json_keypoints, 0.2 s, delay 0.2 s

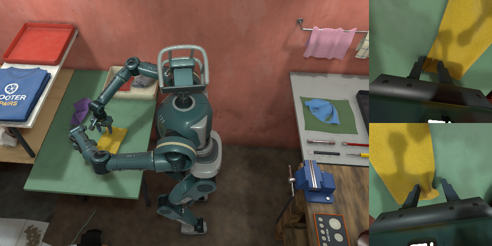R 497 -115 825, 0 -1 -100, 100 -10 0, 54. L 536 51 825, -9 0 -100, -99 7 9, 36. Base. Camera -60 918 2274, 6 -61 -79, -100 -8 -1
{"right": {"points": [496.4, -114.3, 944.6, 460.0, -111.5, 824.4, 533.8, -118.8, 824.8]}, "left": {"points": [547.3, 50.6, 945.0, 508.6, 53.1, 828.1, 563.9, 49.0, 822.9]}, "base": [0.0, 0.0, 0.000]}

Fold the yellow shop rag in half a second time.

{"right": {"points": [491.1, -114.5, 955.6, 463.0, -111.5, 835.7, 517.9, -119.3, 835.5]}, "left": {"points": [547.1, 50.6, 944.8, 508.4, 53.0, 827.9, 563.7, 49.0, 822.8]}}
